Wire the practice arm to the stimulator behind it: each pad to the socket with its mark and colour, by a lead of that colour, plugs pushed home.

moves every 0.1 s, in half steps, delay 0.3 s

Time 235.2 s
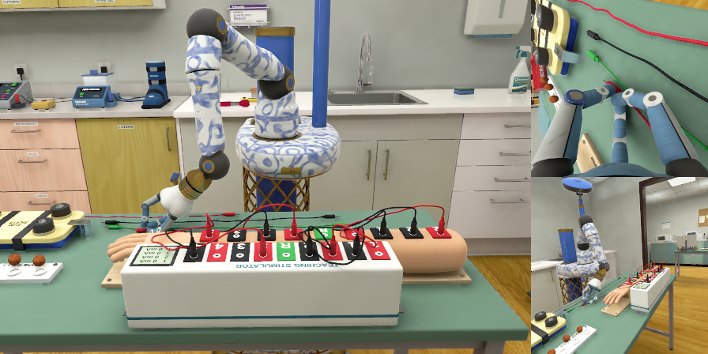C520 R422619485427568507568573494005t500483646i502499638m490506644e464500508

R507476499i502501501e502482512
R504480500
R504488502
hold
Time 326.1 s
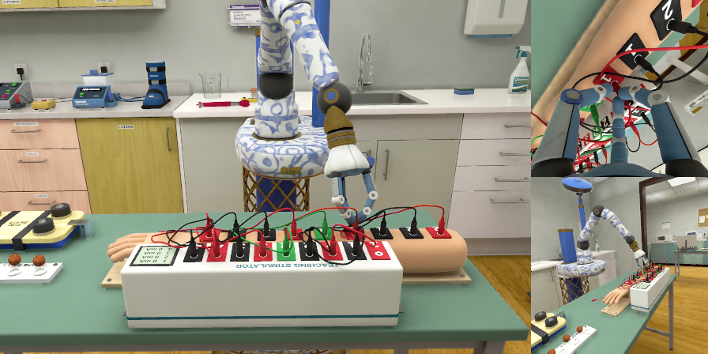C520 R543591436512589455524454415009t500480646i507503642m491503642e506478511

R504508502t500499500i512509505m490508505
R504504502t500499500i514510505m488510505
R503500499i515511505m487510505
R500496500i505503502m494504502
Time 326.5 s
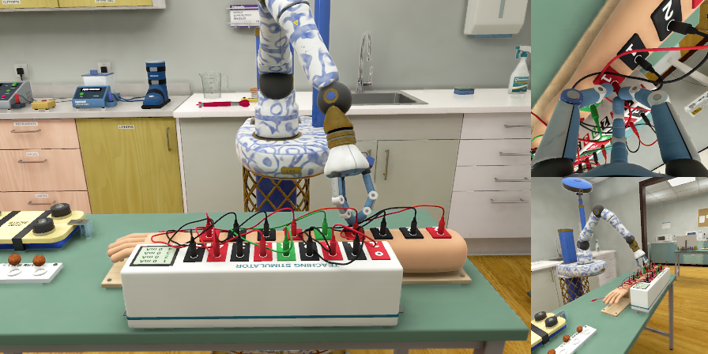C520 R543592436512589456524454414010t500481646i508504643m491504643e505478511

R500494500i499499500m500499500
R500492500i497497499m503498499
R499482502i497498499m503498499
R498468506
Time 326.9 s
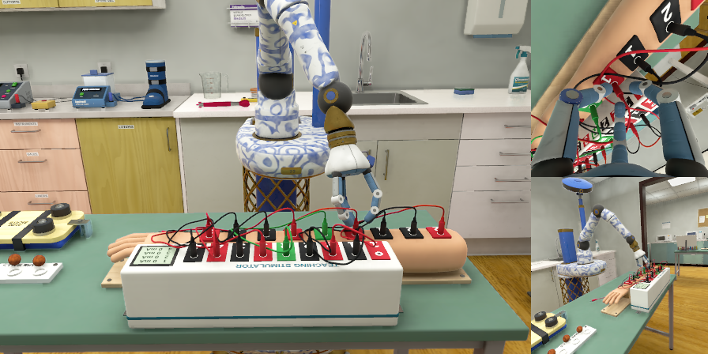C520 R544591436512589457524455414029t500480646i520512647m480512648e504478511

R491450511
R479440517506496502500
R447448527519488506500
R414464537530478511500
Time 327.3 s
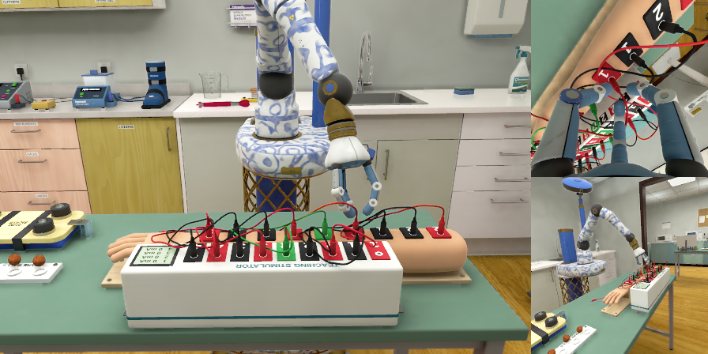C520 R543585438512589457524455414024t500480646i517510647m483510647e501475515

R397484543538472514500
R395498542539472517500
R396512540540472519500
R394520539539470521500e460534483
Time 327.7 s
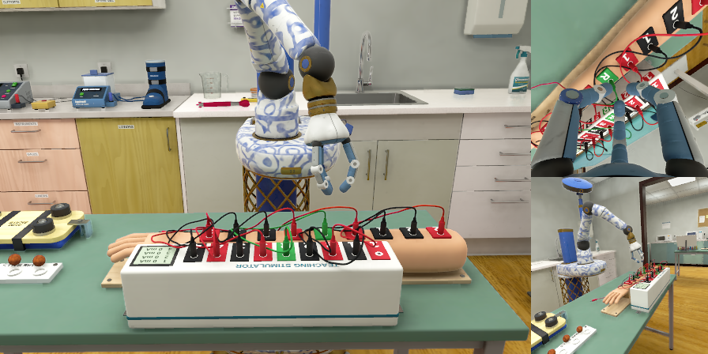C520 R524577447509598480542478412024t500480646i517510647m483510647e484475520

R392526538537470525500e470536478
R393532537536472528500e482532475
R395536537535472530500e490530472
R395538536532472531500e495530472
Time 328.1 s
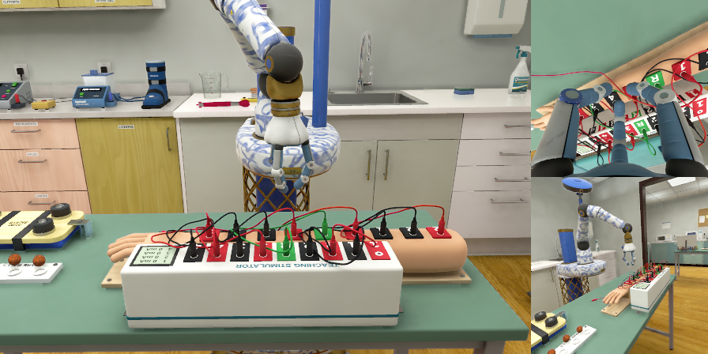C520 R504580455497600504559505420024t500480646i517510647m483510647e474481518

R398542535530472532500e498530473
R398546535528472532500e498532473
R398550535525474533500e498532473
R400552535523474534500e501534472
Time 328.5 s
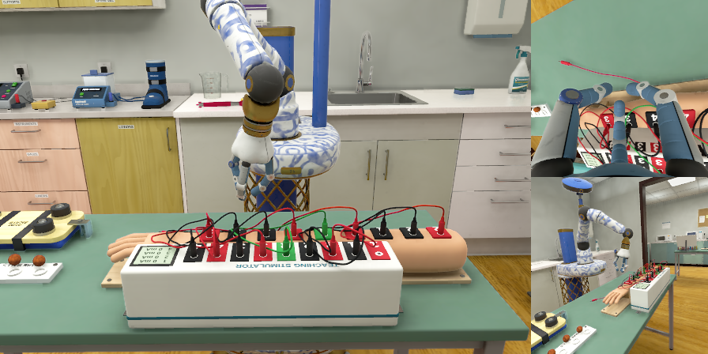C520 R478588465470592526570540440024t500480646i517510647m483510647e472487513

R403556534520474535500e499538471
R408562532519476532500e497542471
R423562528513480525500e497544472
R440560522507486518500e494542478
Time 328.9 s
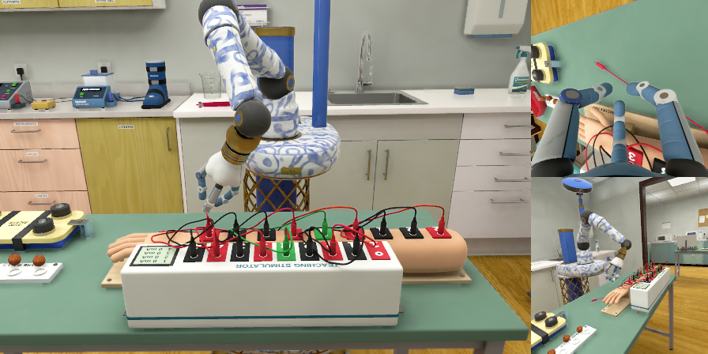C520 R459598471448579532568561459024t500480646i517510647m483510647e471494508

R460554518504492511500e493538482
R476546511e493532486
R488532508e492522492
R493520506
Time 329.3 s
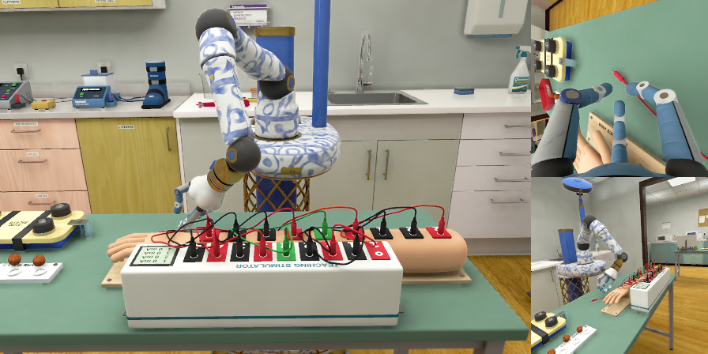C520 R445610476435569532562573471024t500480646i517510647m483510647e470503503

R497510503
hold
hold
hold
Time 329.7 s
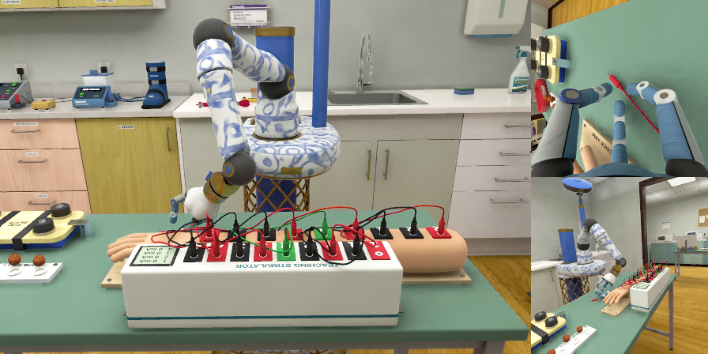C520 R443615477434568532562573471024t500480646i517510647m483510647e468506502

R490502502
R478506506
R473506508
R475506507
R485508504499502502500
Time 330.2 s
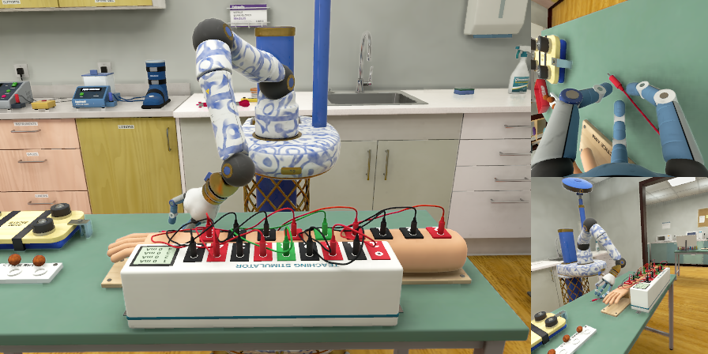C520 R441615478434568532562573471024t500480646i517510647m483510647e468506502

R496512500
R502512501500500500500
R502510501
R500508500
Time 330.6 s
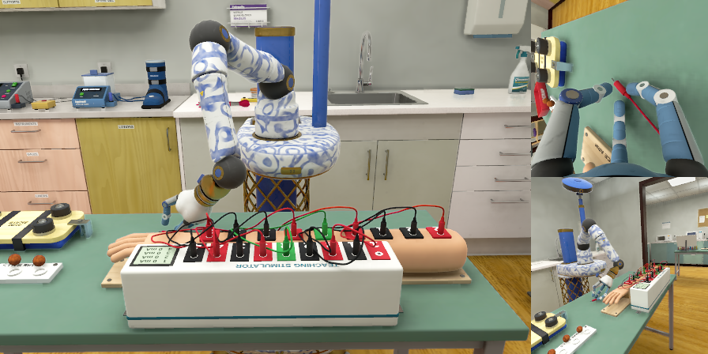C520 R437618478434568532561573470024t500480646i517510647m483510647e466508502

R500508500
hold
R497506501i500503501m500503501
Ri500504501m499504501
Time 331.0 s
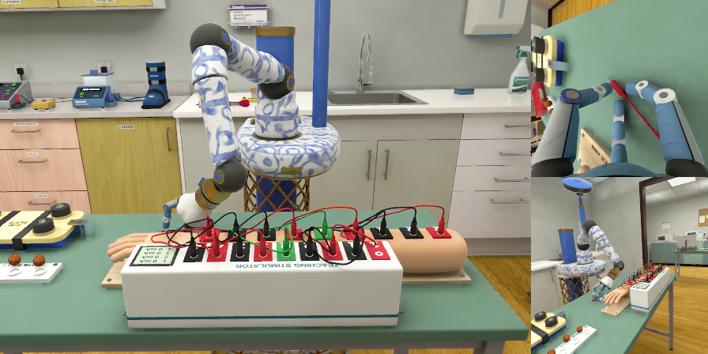C520 R438619478434568532562573471022t500480646i517507646m483507646e466509502

Ri500505501m499505501
Rt500505500i493499500m507499500
Ri488496495m512495494
Ri490497496
Ri493498496m508497495
Ri495499498m505499498
Ri493498497m506499498
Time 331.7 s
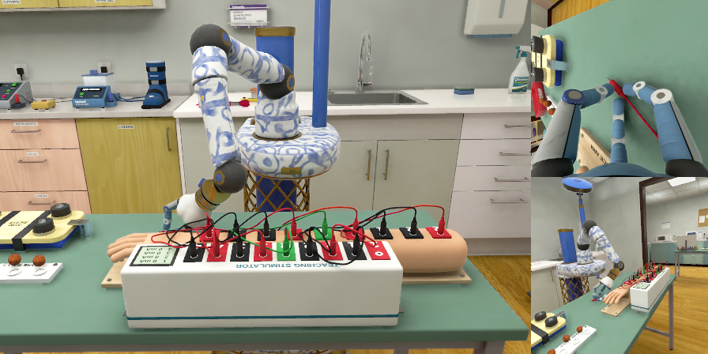C520 R437620478434568532562573471009t500484646i510505644m491504643e466509501

Ri492498497m507499497
hold
Ri492498496
Ri491498496
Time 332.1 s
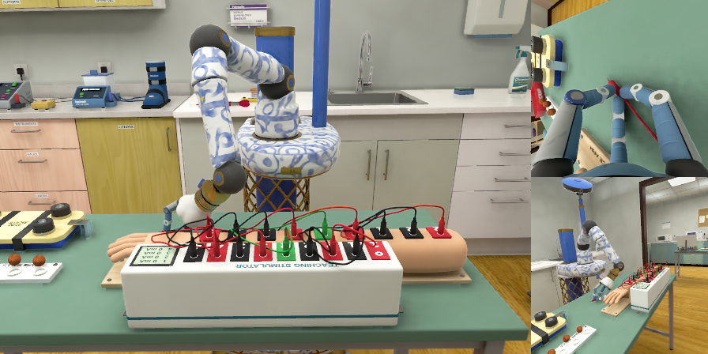C520 R437620479434568532562573471006t500485646i509504643m492503642e466509501

hold
hold
R500484500
R503464499
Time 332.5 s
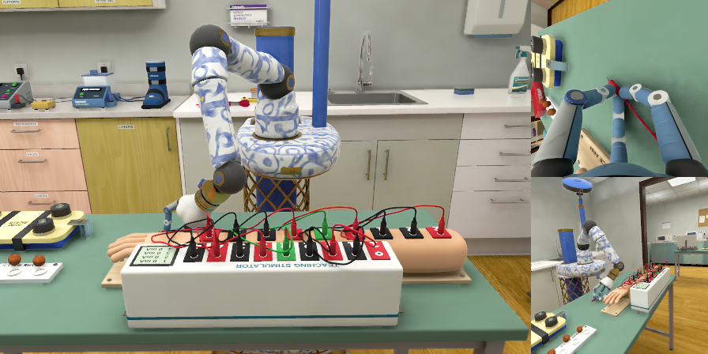C520 R437620479434568532562573471006t500485646i508503643m492503642e466509501

R509444495499502497500
R521432487496506494500e500452526
R545422471493514486500
R566418457489522480500
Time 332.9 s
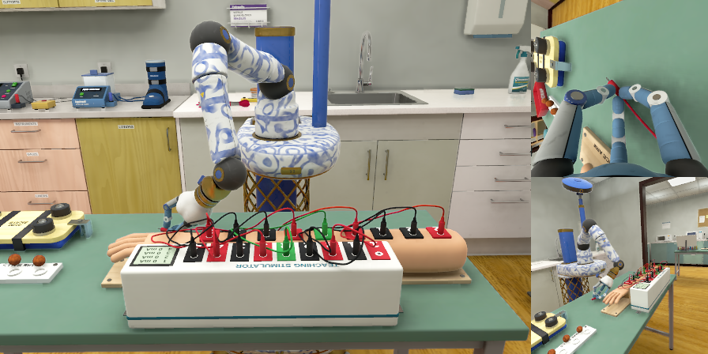C520 R438615478434568532562573470006t500485646i508503643m492502642e467504504

R581422448486526477500
R586428446483528473500
R589434445481528472500e508480512
R592436444479528473500e509484510
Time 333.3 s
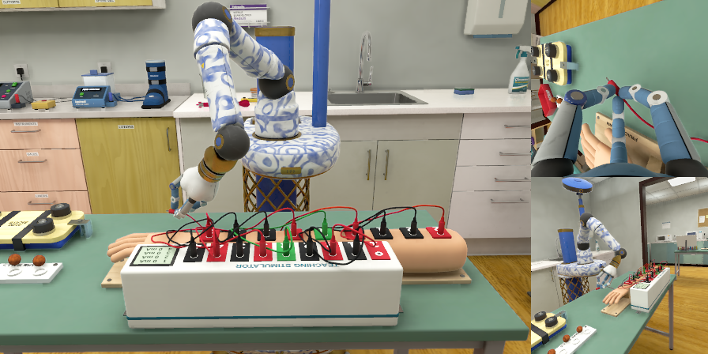C520 R449598472447578534565563458006t500485646i508503643m492502642e469494509

R594440443476528474500e512484507
R594442443476528474500e513484506
R595444441474526476500e513484506
R595448441471526477500
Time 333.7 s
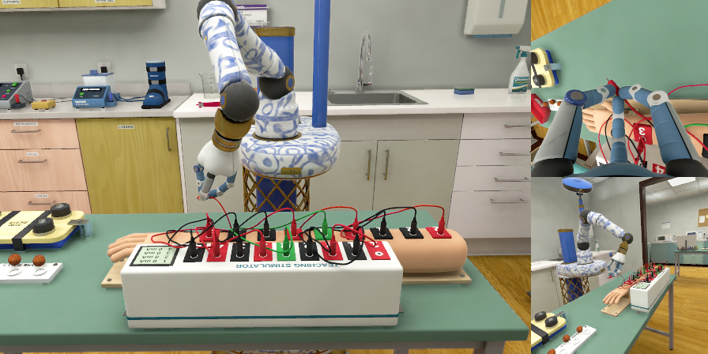C520 R469584460469591529565542437006t500485646i508503643m492502642e472489511

R598452440467526475500
R598454440465526476500
R599456438462526477500
R601462437462524477500
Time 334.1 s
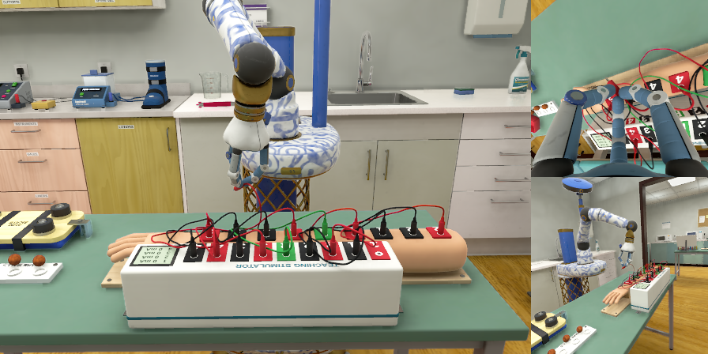C520 R491573447490599514556517419006t500485646i508503643m492502642e475485512

R602468435457522477500
R600474434454522480500e527480509
R599482436451520481500
R598494433450516480500
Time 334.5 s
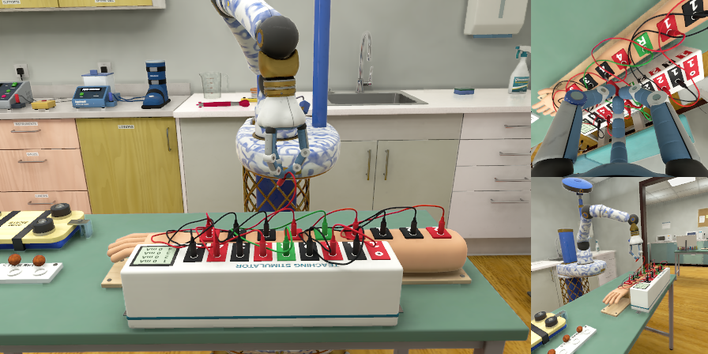C520 R512565433506599487541485410006t500485646i508503643m492502642e481480514

R591510435447512482500
R585522439448510484500
R563524460462506488500e600490495
R537526479477502492500
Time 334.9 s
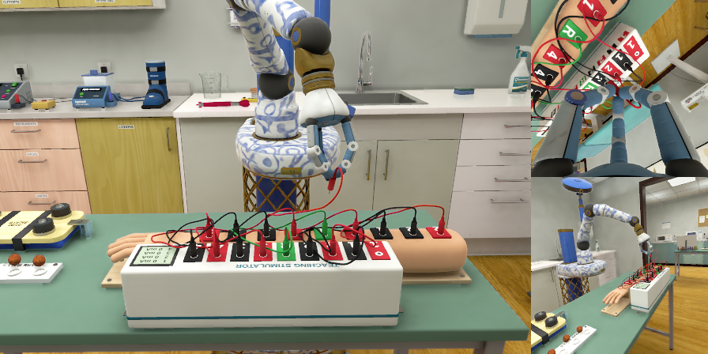C520 R536562415515584448524446419005t500485646i508503643m492502642e492477514

R519530486486500496500
R517534490490500498500
R517528490490500498500
R514520488490500498500
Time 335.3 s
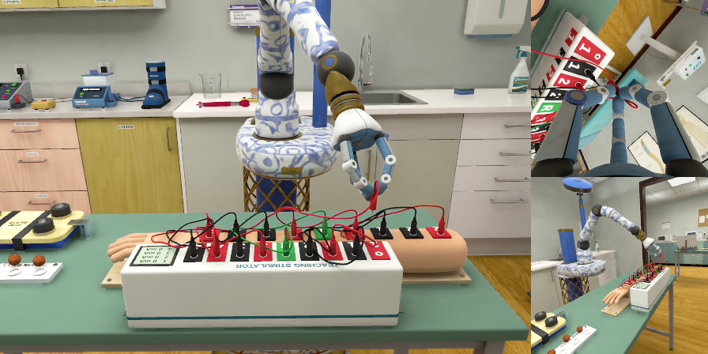C520 R545567409518571432517430431005t500485646i508503643m492502642e512476513

R504530491494502499500
R498534495
R500526500497500501500
R499512502
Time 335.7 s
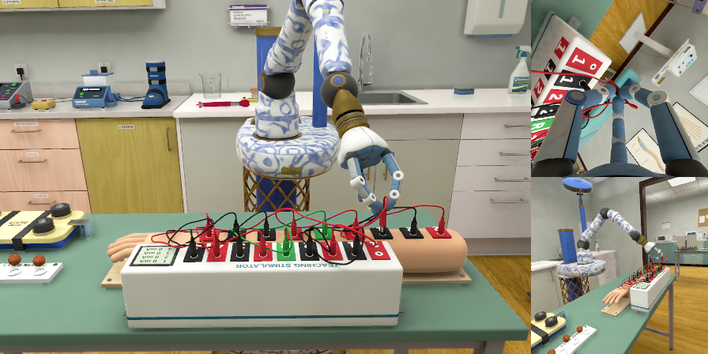C520 R548573407519566428516425436005t500485646i508503643m492502642e533481514

R500504500
Re508504501
hold
hold
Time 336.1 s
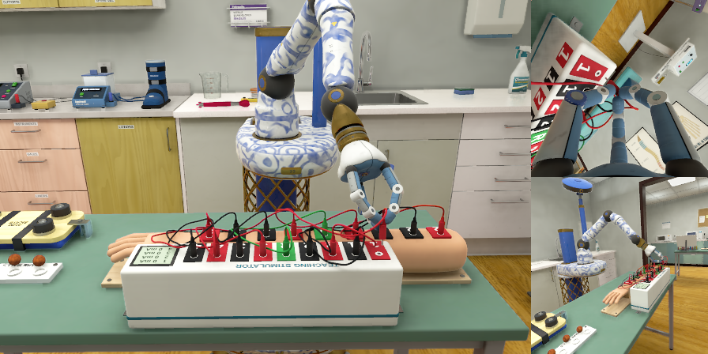C520 R548578406519566427516424436005t500485646i508503643m492502642e537484513

Rt500496500i493497498m507498499
Ri488495492m512496492
Rm513496491
Rm512497492
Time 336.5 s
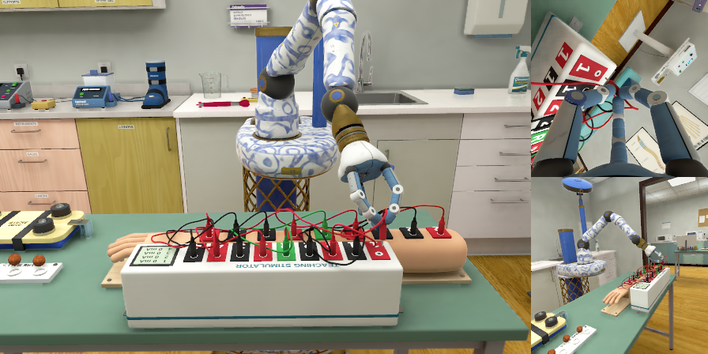C520 R548578406519566427516424436006t500484646i508503644m492502643e538484514

Ri489499494m511499493
hold
Ri489500495
hold
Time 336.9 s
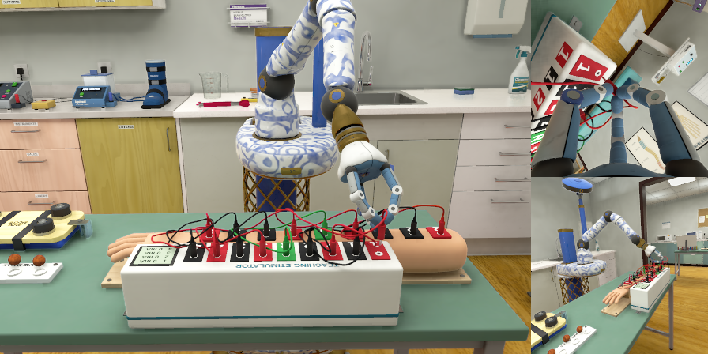C520 R548578406519566427516424436007t500481646i507500642m493500641e538484514

hold
R500508504
R501514507
R499514502
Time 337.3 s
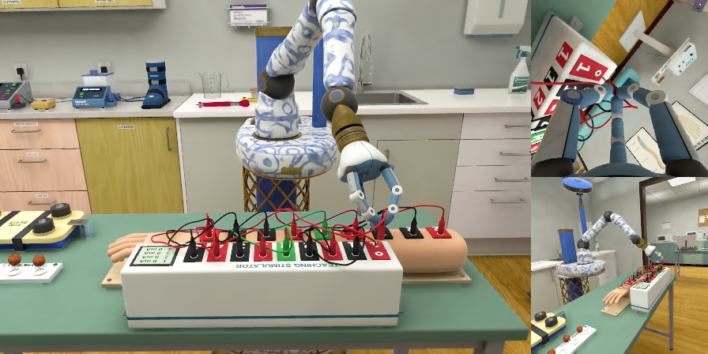C520 R548578406519566427516424436007t500481646i507500642m492500641e538484514

R498510495
R497506492
R498506495
R498508499
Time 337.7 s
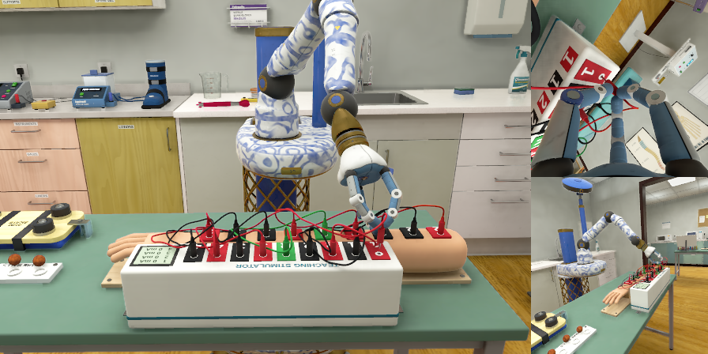C520 R548580407519566427516425436007t500481646i507500642m492500641e540486513

R499510502
hold
hold
hold
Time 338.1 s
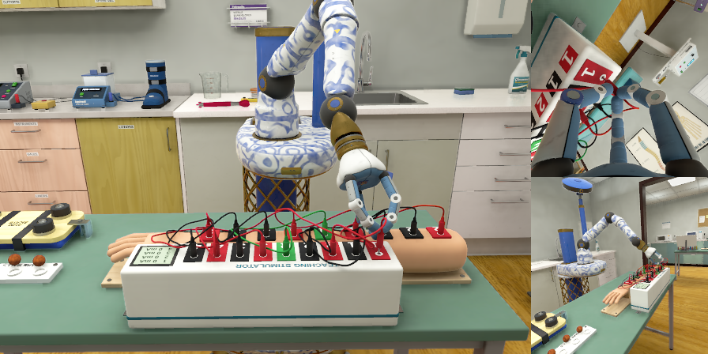C520 R547582406519565427516424437007t500481646i507501643m492501642e540487512

hold
R500500500
R500494500
R500488500
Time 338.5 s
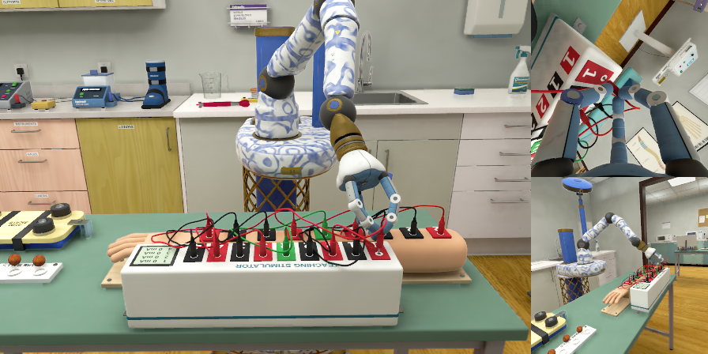C520 R547582406519565427516424437008t500481646i507503643m492502642e541487512

R499486502
R499490502
R500496500
hold
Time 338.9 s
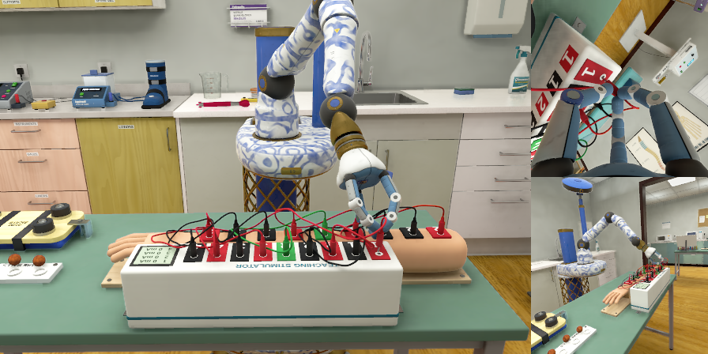C520 R547580406519566427516424436007t500481646i507501643m492501641e539486513

hold
R504502502
R506504502
R504506500
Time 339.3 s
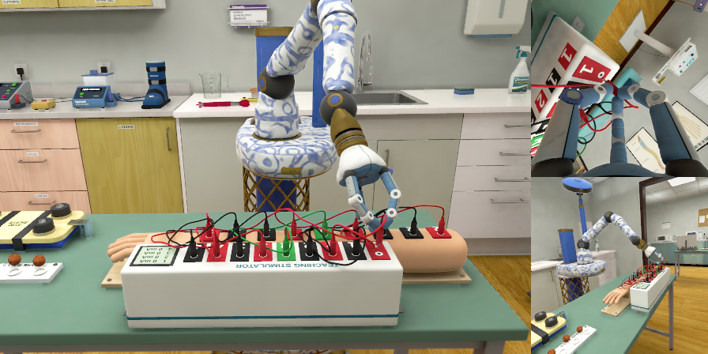C520 R547580406519566427516424436007t500481646i507501643m492501641e539485513

R500506496
R497508492
R496508494
R497510501
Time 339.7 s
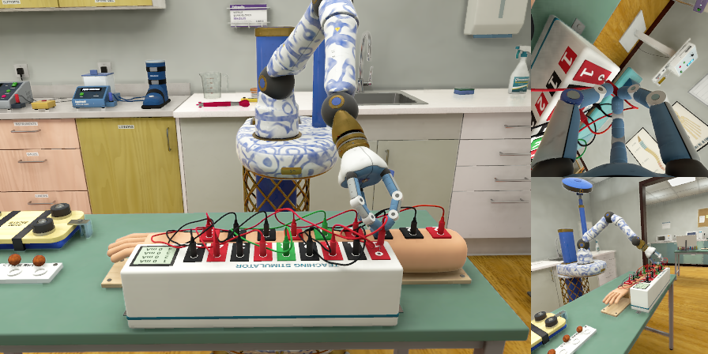C520 R548581406519566427516425436007t500481646i507501643m492501641e540486513

R498508506
R498506506
hold
hold
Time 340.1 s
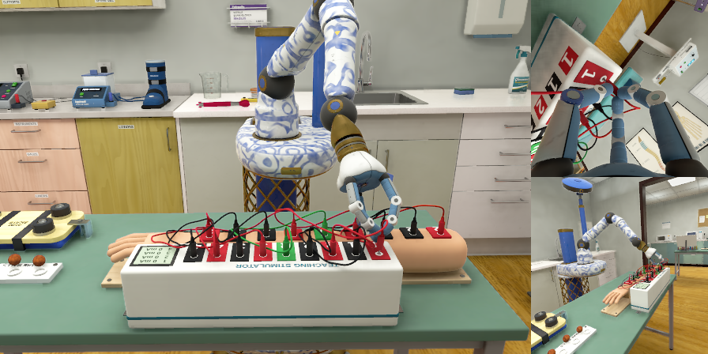C520 R548583406519566427516424436007t500481646i507501643m492501641e540488512

hold
hold
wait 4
R500502500502500501500
R501506503510500502500
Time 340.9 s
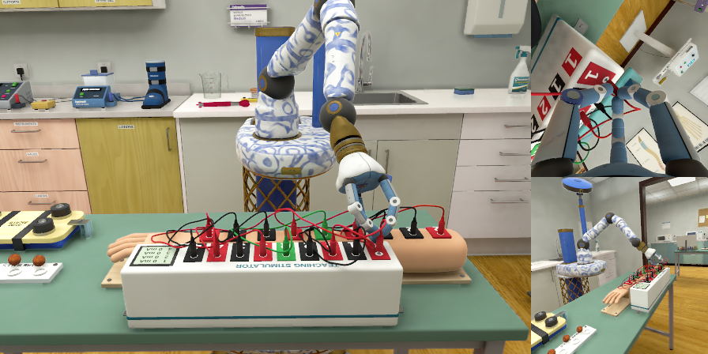C520 R547583406519566427516424436007t500481646i507501643m492501641e541488512

R501518507518500503500
R500516504520500504500
R503524503519498506500i489496494m512495492
R504514500515498504500m513491491e335530449
R499494491513500501500i490494494m513492492e362540462
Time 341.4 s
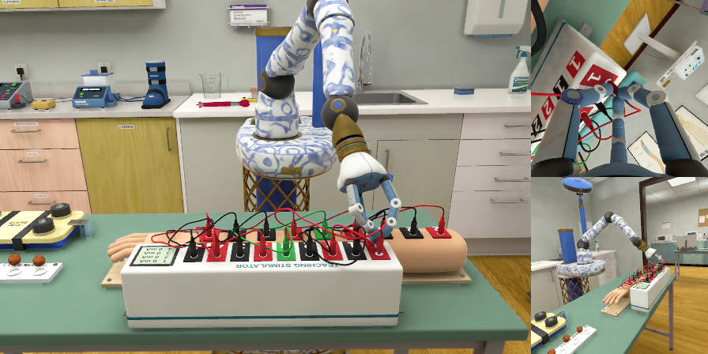C520 R547585407517573434518432429009t500481646i507504643m491506643e528486508

R498492488511500500500e413536475
R498496495513500501500i490498495m513497493e455530483
R500500500514500502500i490500495m512499494
R500502500514500502500
